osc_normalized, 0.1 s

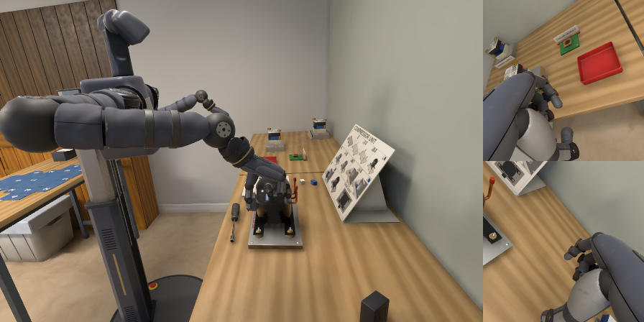R 433 -478 232, 0 0 -100, 100 0 0, 55, tips 15 -1 124, 15 94 125, 6 43 74, -10 40 66, -21 39 59. L 428 482 232, 0 0 -100, -100 0 0, 17, tips 17 -24 107, 17 -70 108, 6 -43 74, -10 -40 66, -21 -39 59. Base. Camera 293 -1035 538, 14 94 -32, 98 -17 -8

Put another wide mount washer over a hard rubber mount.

[0.000, 0.000, 0.000, 0.000, 0.000, 0.000, -0.14, 0.000, 0.000, 0.000, 0.000, 0.000, 0.000, 0.000, 0.000, 0.000, 0.000, 0.000, 0.000, 0.000, 0.000, 0.000, 0.000, 0.000, 0.000, 0.000, 0.000, 0.000, 0.64, 0.000, 0.000, 0.000, 0.000, 0.000, 0.000, 0.000, 0.000, 0.000, 0.000, 0.000, 0.000, 0.000, 0.000, 0.000, 0.000, 0.000, 0.038]
